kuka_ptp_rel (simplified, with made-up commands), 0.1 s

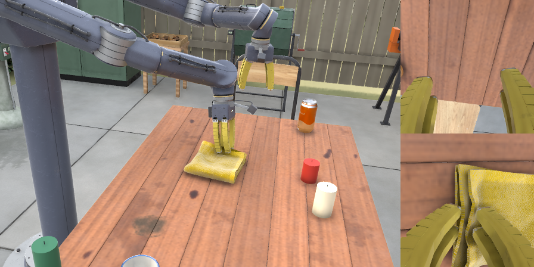R joints 68 -17 -97 32 -142 88 23, 697 113 776, 19 -18 -97, 12 -97 20, 18. L joints 66 37 -61 72 108 -119 8, 699 350 923, 0 0 -100, -87 -50 0, 81. Camera 1113 -926 1370, -40 81 -44, 89 46 4

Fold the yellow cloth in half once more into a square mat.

R: PTP_REL {A1 0.81, A2 0.34, A3 -0.13, A4 1.38, A5 0.12, A6 0.99, A7 0.30}
R: GRIP(30.5)
L: GRIP(79.9)
